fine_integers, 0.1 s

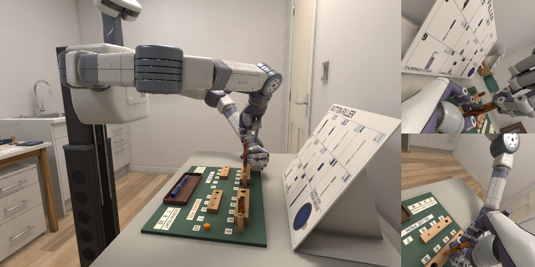R 546 -44 951, -3 -3 -100, -31 95 -2, 3, tips 14 36 124, 23 56 125, 6 54 125, -10 40 58, -21 40 53. L 550 -41 884, -55 -83 5, -82 55 18, 9, tips 15 -32 125, 26 -54 125, 7 -58 126, -10 -43 56, -22 -42 51. Base. Camera 570 -825 1121, -22 96 -18, 97 22 -3
54632,-4396,95138,4919,-30671,343,348,1403,3647,12423,2350,5565,12526,591,5424,12472,-974,4029,5802,-2133,3980,5265,54990,-4115,88361,8603,-12954,6413,877,1539,-3227,12484,2577,-5405,12474,677,-5802,12569,-996,-4310,5568,-2162,-4167,5056,0,0,0

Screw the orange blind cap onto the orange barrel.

54598,-4287,95238,-2250,-31042,314,0,1676,4718,12046,2204,4908,12276,548,5020,12218,-987,4071,5741,-2133,4080,5165,54995,-4098,88400,8591,-12931,6402,0,1999,-5564,11666,2088,-4036,11840,590,-4926,12176,-1009,-4327,5547,-2120,-4170,5048,-2,-15,1
